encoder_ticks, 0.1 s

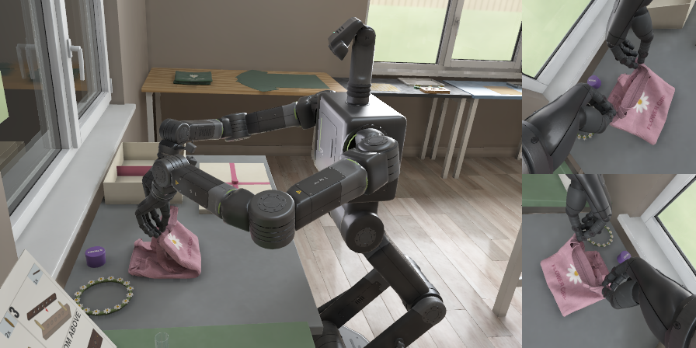R joints 70 25 -64 81 66 -75 17, 551 -57 155, -22 1 -98, 81 57 -18, 0, tips 17 44 122, 23 58 125, 4 57 125, -13 51 122, -28 53 110. L joints 78 31 -77 82 77 -67 17, 550 88 156, -22 0 -97, -80 57 18, 0, tips 14 -49 120, 22 -52 125, 3 -54 125, -13 -48 122, -28 -50 109. Torso joints 294. Base. Camera 475 1173 812, -16 -90 -41, -99 15 5
2845,2328,1323,2972,2803,1199,2246,0,17,44,122,23,58,125,4,57,125,-13,51,122,-28,53,110,2935,2403,1177,2985,2921,1289,2243,0,14,-49,120,22,-52,125,3,-54,125,-13,-48,122,-28,-50,109,294,0,0,2048

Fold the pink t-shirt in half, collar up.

2852,2293,1322,2883,2813,1207,2201,0,18,65,111,20,42,119,4,49,121,-13,51,122,-28,53,110,2931,2364,1180,2897,2937,1292,2190,0,18,-66,112,20,-37,118,4,-47,122,-12,-48,122,-27,-51,109,294,0,0,2048
